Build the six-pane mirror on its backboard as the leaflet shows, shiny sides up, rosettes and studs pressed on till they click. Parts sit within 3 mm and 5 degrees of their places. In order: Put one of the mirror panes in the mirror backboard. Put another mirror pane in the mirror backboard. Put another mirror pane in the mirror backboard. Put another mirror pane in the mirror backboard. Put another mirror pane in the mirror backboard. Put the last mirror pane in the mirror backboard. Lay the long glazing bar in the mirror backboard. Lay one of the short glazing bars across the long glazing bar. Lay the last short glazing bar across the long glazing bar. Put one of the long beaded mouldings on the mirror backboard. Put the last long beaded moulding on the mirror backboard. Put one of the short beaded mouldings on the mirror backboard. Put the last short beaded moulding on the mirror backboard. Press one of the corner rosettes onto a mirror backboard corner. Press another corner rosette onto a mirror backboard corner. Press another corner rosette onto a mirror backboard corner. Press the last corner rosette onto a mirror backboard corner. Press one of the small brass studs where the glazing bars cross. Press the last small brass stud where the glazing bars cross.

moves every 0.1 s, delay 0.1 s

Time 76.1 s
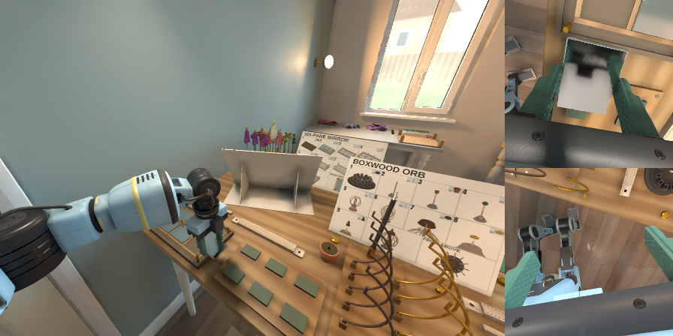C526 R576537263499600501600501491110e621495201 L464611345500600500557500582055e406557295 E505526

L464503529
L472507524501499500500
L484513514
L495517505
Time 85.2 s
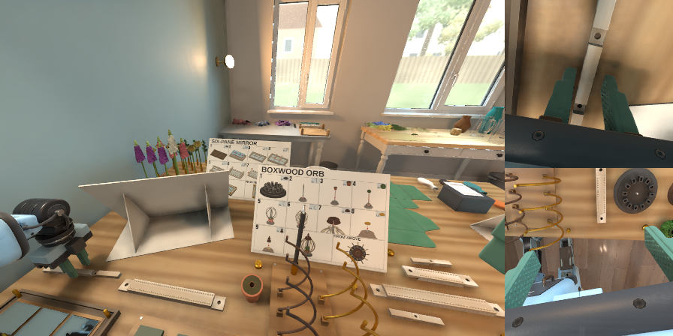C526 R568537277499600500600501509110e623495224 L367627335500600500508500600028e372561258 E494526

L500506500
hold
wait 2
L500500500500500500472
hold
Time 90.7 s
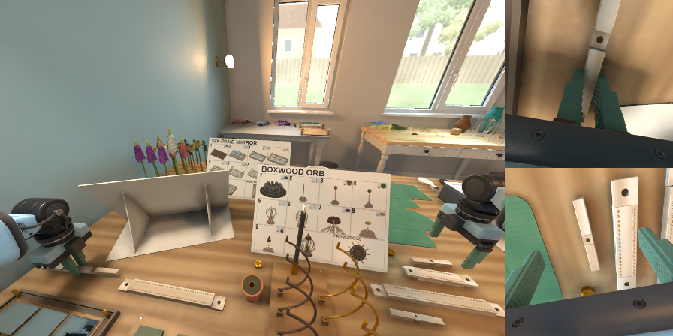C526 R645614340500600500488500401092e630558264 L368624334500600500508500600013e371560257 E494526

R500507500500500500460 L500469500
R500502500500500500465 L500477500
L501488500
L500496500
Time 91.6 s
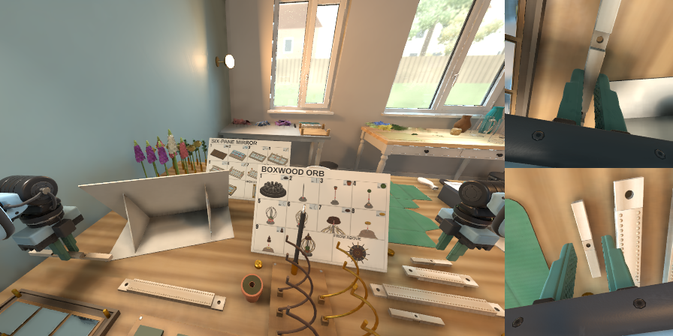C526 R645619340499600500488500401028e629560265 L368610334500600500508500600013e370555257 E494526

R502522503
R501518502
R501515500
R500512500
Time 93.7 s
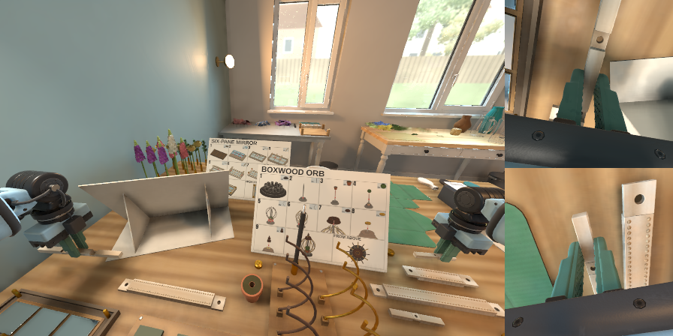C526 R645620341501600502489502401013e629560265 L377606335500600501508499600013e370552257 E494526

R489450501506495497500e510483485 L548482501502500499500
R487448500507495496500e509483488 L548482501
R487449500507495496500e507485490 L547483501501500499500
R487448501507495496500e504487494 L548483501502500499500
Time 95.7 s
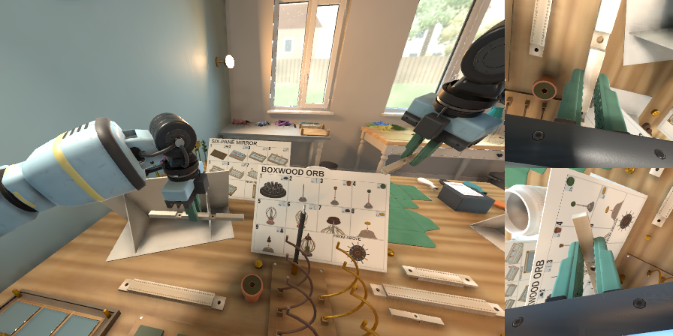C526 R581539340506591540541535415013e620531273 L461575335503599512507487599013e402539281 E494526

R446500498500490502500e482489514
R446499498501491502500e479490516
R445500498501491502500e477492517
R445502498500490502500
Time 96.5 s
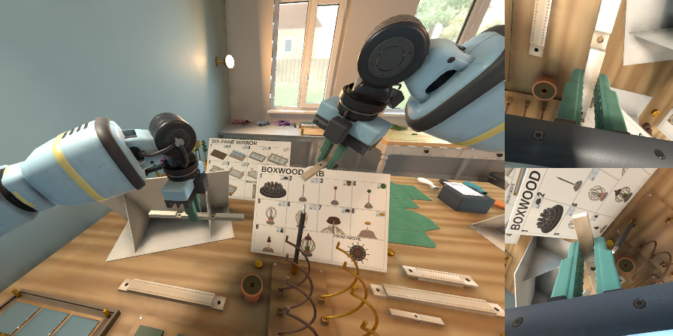C526 R535541339492592539561535429013e601526287 L461575335502599512507487599013e402539281 E494526

R459532496489492497500e467505516
R465538495488493496500e468512516
R470543494486494495500e468516515
R473543494485494495500e470517512
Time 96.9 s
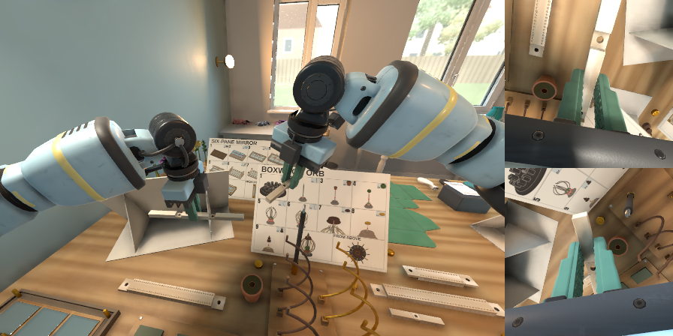C526 R515557337494598521571519432013e583531295 L461575335503599512507487599013e402539281 E494526

R476541495486494495500
R482530496490496497500
R488520497493498498500
R494510498
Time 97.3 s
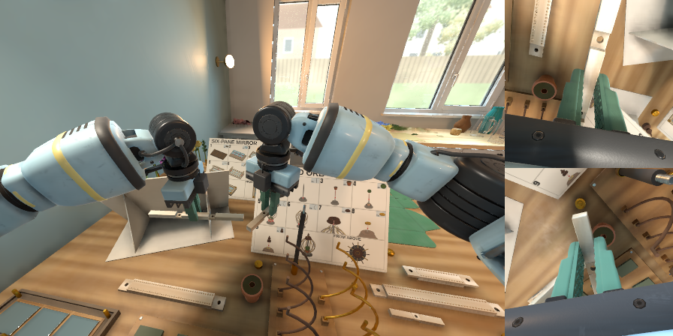C526 R507572335499600503576503435013e574536298 L461575335503599512507487599013e402539281 E494526

hold
R500500500
hold
hold
B500503504
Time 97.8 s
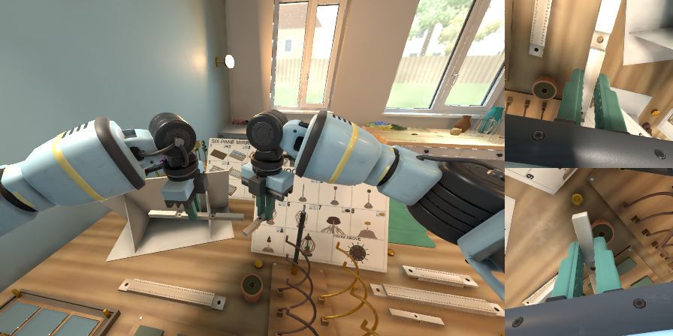C526 R505575334500600500577500436013e571537299 L461575335503599512507487599013e402539281 E494526

B499507510
B499512516
L498500500500500500500 B499518523
B498522529
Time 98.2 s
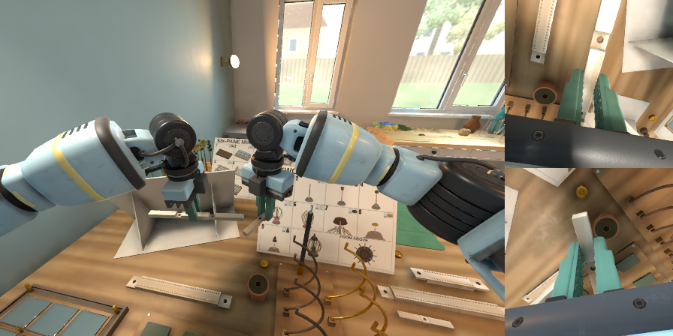C526 R505575334500600500577501436013e571537299 L461575335502599512507487599013e402539281 E494526

B498526534
B498529539
B497532542
B496534545
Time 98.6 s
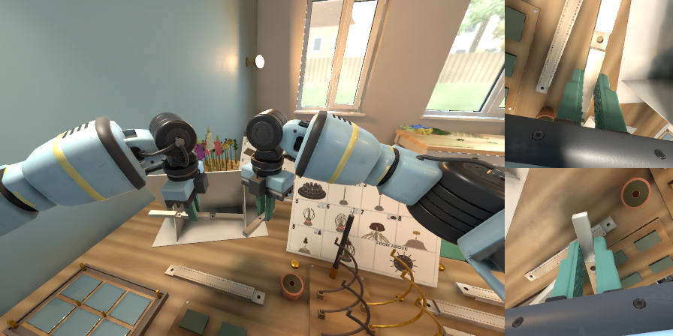C526 R505575334500600500577500436013e567537300 L461575335502599512507488599013e398539279 E494526

B496535547
B497536548
B497535547
B496534546
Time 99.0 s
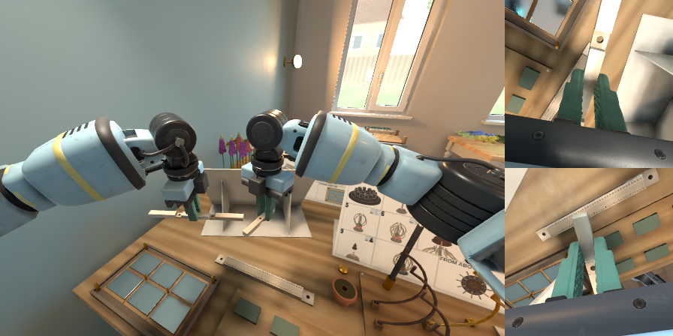C526 R505575334500600500577500436013e568537300 L461575336502599512507487599013e399539279 E494526

B496533544
B497530541
B498528538
B498524533
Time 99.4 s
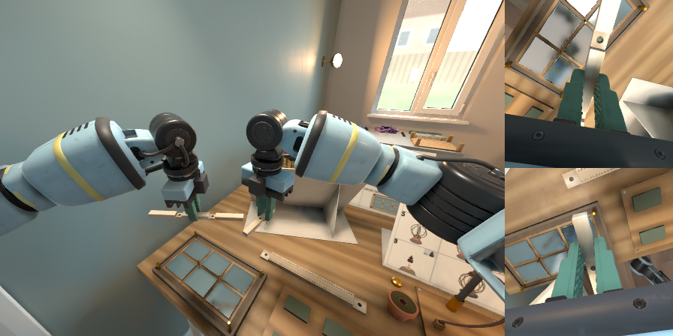C526 R505575334500600500577500436013e572537299 L461575336503599512507487599013e402539281 E494526

B499520527
B499516521
B499511514
B500505507
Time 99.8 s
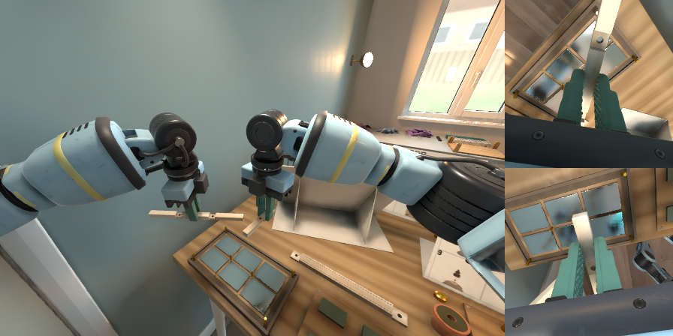C526 R505575334500600500577500436013e572537299 L461575336503599512507487599013e402539281 E494526

hold
hold
hold
hold
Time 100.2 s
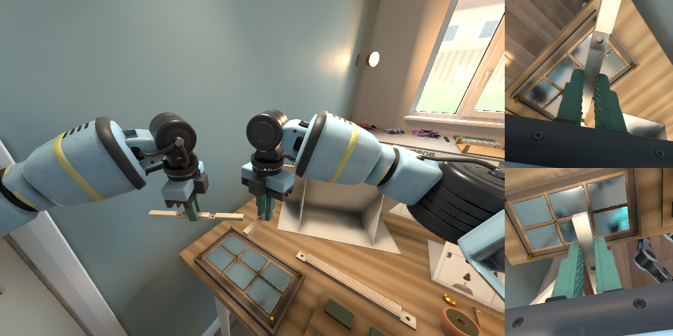C526 R505575334500600500577500436013e571537299 L461575335502599512508488599013e402539281 E494526

hold
hold
hold
E491500
E467500
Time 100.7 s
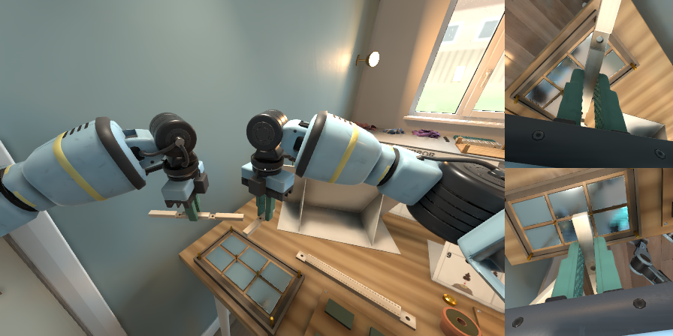C526 R505575334500600500577500436013e571537299 L461575336502599512507488599013e402539281 E494526

E435500
E407500
E394500
E401500
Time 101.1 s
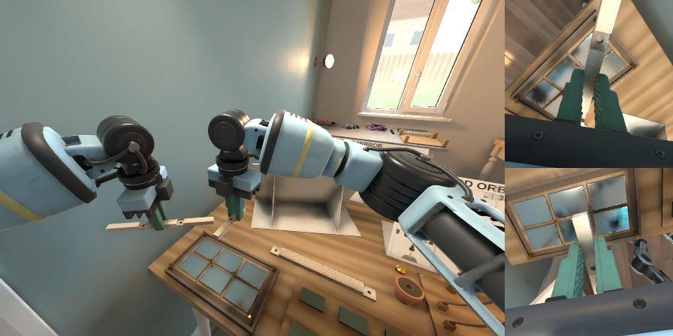C526 R480575333500600500589500455013e553537314 L437575325499599513485488598013e392539258 E481526

E427500
hold
hold
hold
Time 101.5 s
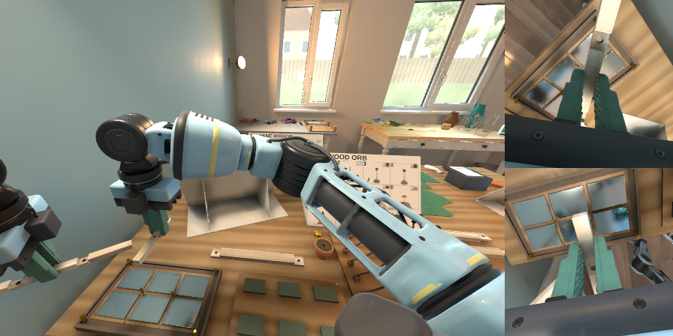C526 R444575321500600500599500489013e519537328 L407575298495599512452488587013e387539220 E461526

hold
hold
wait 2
R507508504 L506507505499504500500
R515516510 L513516510498508500500
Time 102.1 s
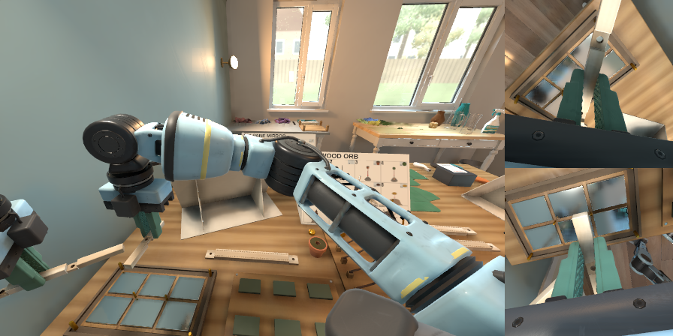C526 R442575320500600500600500491013e517537329 L405575296495599511450488586013e388539218 E460526

R523523516 L520523515497512500500
R528528518 L524527518497515500500
R529530518 L525529518497516500500
R529531519 L525529519497516500500
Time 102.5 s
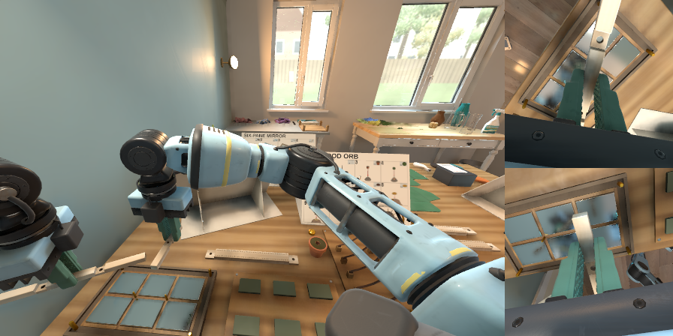C526 R451584326499600500600501491013e527543334 L413584302497600508466491594013e392543225 E460526

R529531519e531513508 L526530519497516500500
R530530519 L526530519497516500500
R528528517 L524530518497516499500
R525526515 L522532516497515499500
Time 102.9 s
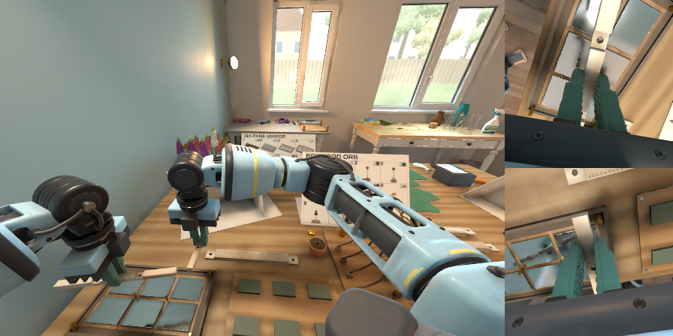C526 R464599334500600500600501491013e541551338 L424598311498600504490496599013e401550235 E460526

R518519512 L514530510499511499500
R512513508 L505528503499507500500
R506506504 L500524500
R502502501 L500518500
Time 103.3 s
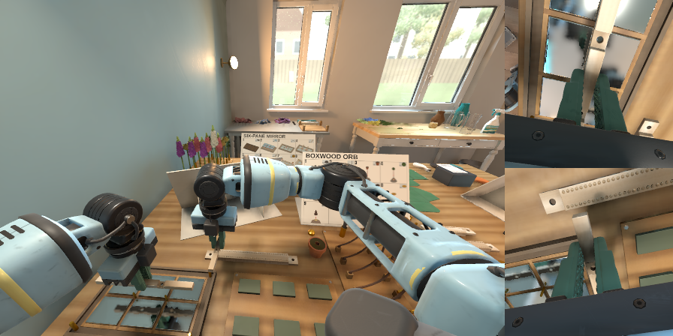C526 R472608340500600500600501491013e550555338 L431612315500600500508500600013e409556241 E460526

L500510500
hold
hold
L499503500500500499500
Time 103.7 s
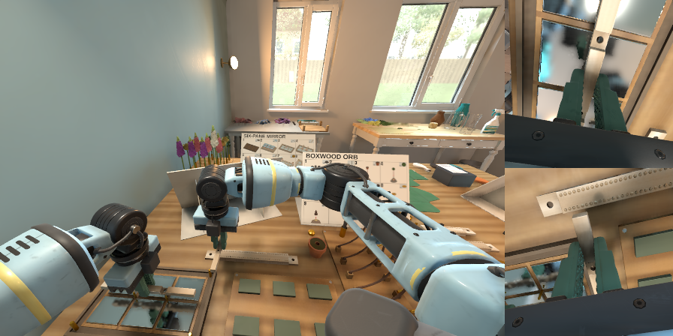C526 R473608340500600500600500491013e550556339 L431617315500600500508500600013e409559241 E460526

L498507500500500498500
L499509500
L500509500
L501508500
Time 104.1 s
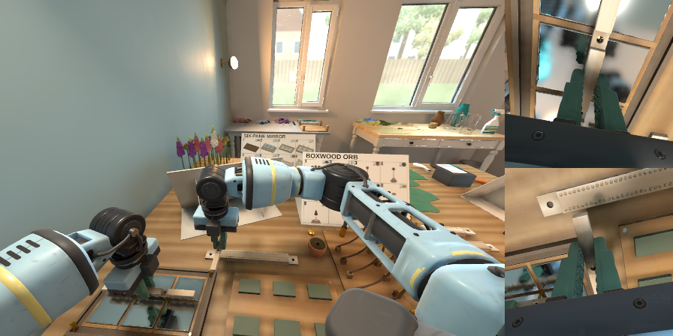C526 R473608340500600500600500491013e550556339 L430620315501600500508500600013e409560241 E460526

L500508501
L500508500
L500508500
L500508500
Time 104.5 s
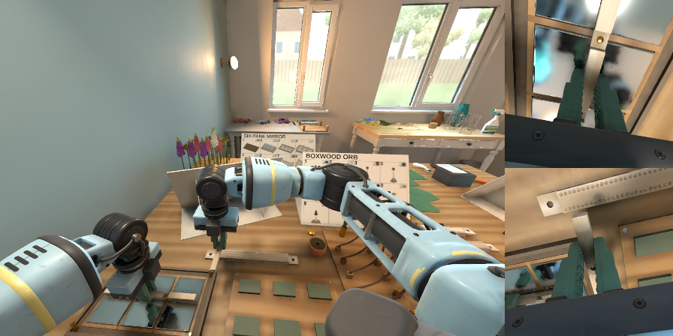C526 R473608340500600500600500491013e550556339 L430623315501600500508500600013e410562241 E460526

L500507500
L500505500
hold
L500503500500500499500
hold
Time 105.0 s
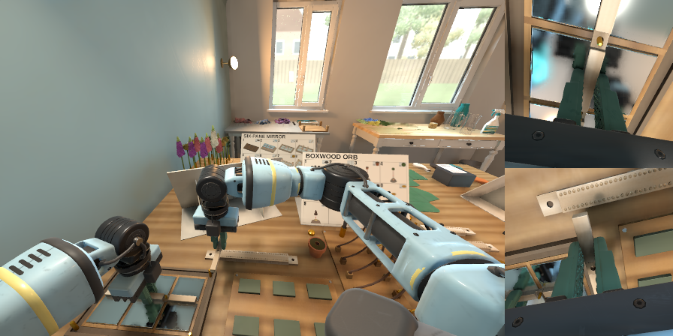C526 R473608340500600500600500491013e550556339 L430625315501600500508500600013e410564241 E460526

hold
L500503500500500499510
L500503500500500499509
hold
hold
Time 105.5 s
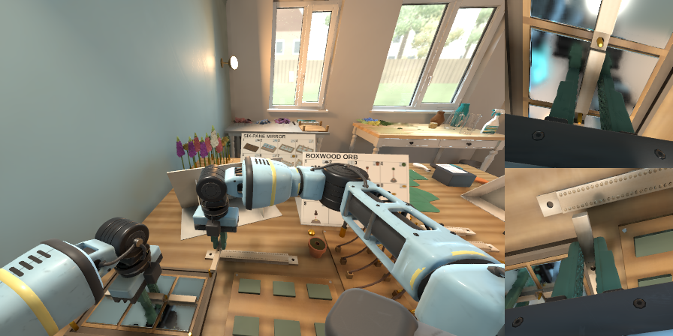C526 R473608340500600500600500491013e550556338 L430626315501600500508500600022e410564241 E460526

L500494500
L500483500
R494500496 L498472499501500501511
R483501489 L495466496
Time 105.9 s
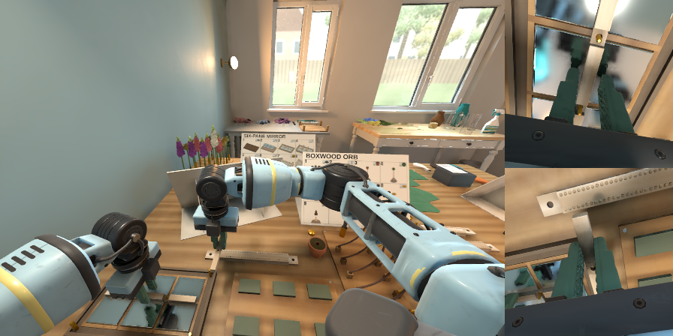C526 R472608339500600500600500491013e549556338 L430619315501600501508499600027e408560240 E460526

R472502481 L490461492502500502517
R462503476500499500500e462499495 L484456487504499503500
R458503473 L479454484505500502500
R456502471 L475454483504500502500
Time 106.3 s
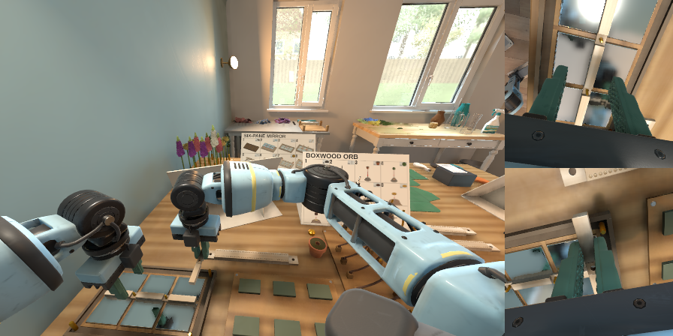C526 R459609331500600500600500492013e539555337 L425602311498600506507495600044e402553236 E460526

R460503474 L474455483504500502500
R467508479 L475456483505500502500
R478512485 L475456483505500502500
R491516493e490505495 L475458483504500502500
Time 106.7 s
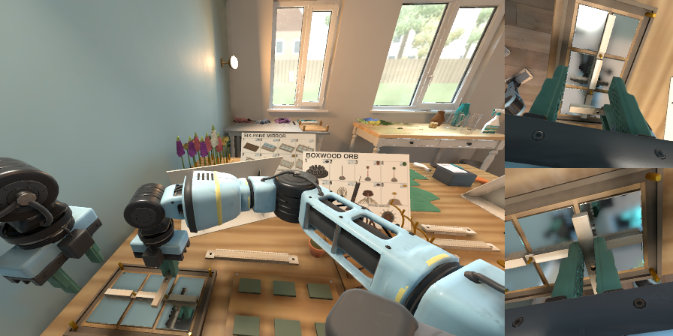C526 R442612320500600500600500492013e519558330 L412580302494599514508486599044e391541223 E460526

R498515499 L479464486503500502500
L486475490503500501500
R500502500500499500500 L491486494
L495494498
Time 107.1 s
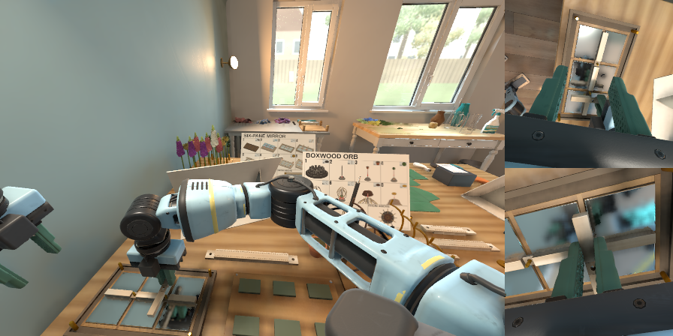C526 R442616320500600500600500492013e518559330 L405568297492598518508482598044e388537217 E460526

hold
hold
L501500500
R500504500501500500500
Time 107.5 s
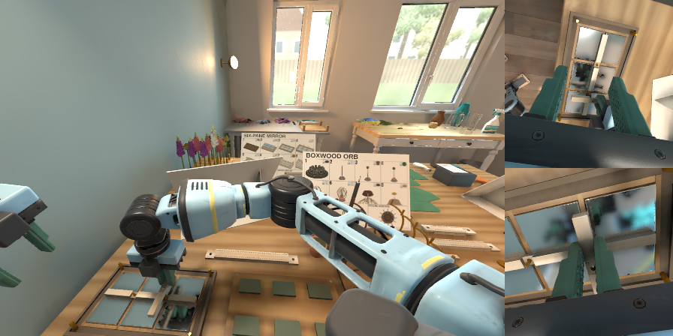C526 R442616320500600500600500492013e518559330 L405568297492598518508482598044e387536216 E460526

R500512501502501500500
R500516500
R500513500
R500509500
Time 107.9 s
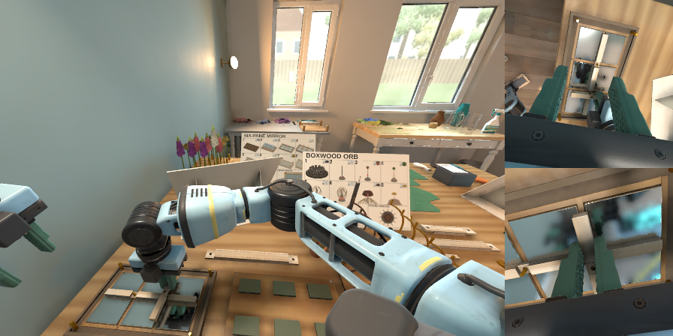C526 R442621320500600502600500491013e518561330 L405567297492598518508482598044e387536216 E460526

R500508500
R500509500
R500509501
R500507501
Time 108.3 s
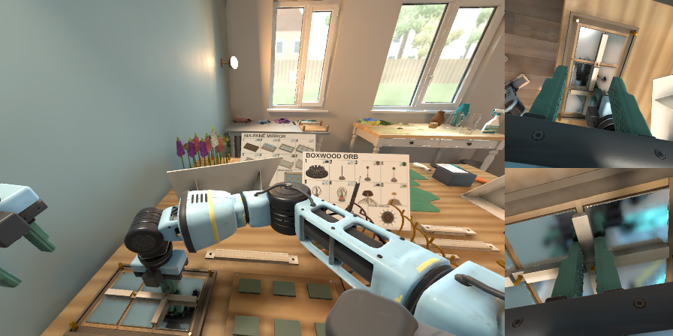C526 R442625320500600502600500491013e518563329 L405567297492598518508482598044e387536216 E460526

hold
hold
hold
R501503501501500499510
R501503501501500499509
